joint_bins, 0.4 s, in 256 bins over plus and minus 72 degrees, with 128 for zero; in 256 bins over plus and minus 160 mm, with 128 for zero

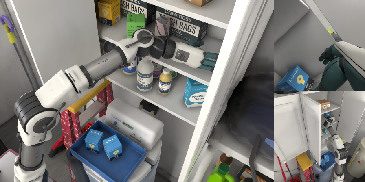R joints 47 13 26 69 -70 45 144, 856 -511 1503, 87 -42 -27, -43 -90 4, 86, tips 15 -4 125, 21 97 125, 4 98 126, -12 98 122. Camera 168 -639 1991, 59 36 -73, 53 -85 1

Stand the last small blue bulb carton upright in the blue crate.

118 145 126 106 119 136 129 231 128 128 128 128 128 128 128 128 128 128 128 128
